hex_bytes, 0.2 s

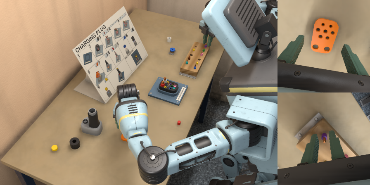R 377 1030 1399, 1 100 0, 58 0 -81, 22. L -43 1046 821, 0 100 1, -96 0 26, 76. Base. Camera 1091, 0 71 70, 100 0 0

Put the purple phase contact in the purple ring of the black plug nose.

802802806800800800FFF800800800800800800500800800800
